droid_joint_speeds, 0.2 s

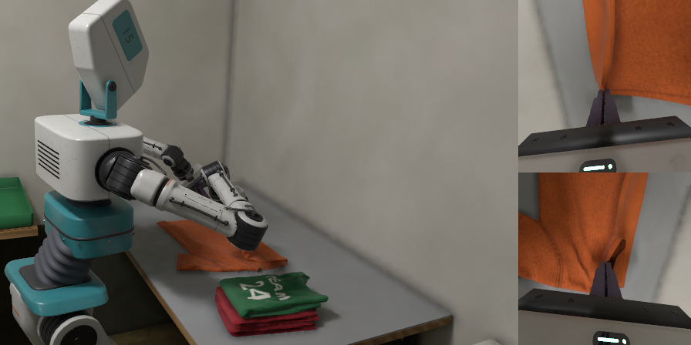R joints 62 43 -68 125 48 -94 169, 471 -152 70, 46 2 -89, 88 -12 45, 2. L joints 83 48 -98 107 48 -58 -23, 585 185 50, 59 -10 -80, -80 8 -60, 4. Torso joints 323. Base. Camera -509 -1384 725, 62 74 -27, 78 -63 8

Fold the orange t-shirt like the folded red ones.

[-0.19, 0.02, -0.13, 0.13, -0.35, 0.07, 0.17, 0.99, -0.16, 0.07, -0.04, 0.17, -0.45, 0.05, 0.27, 0.96, -0.002, 0.000, 0.000, 0.00]
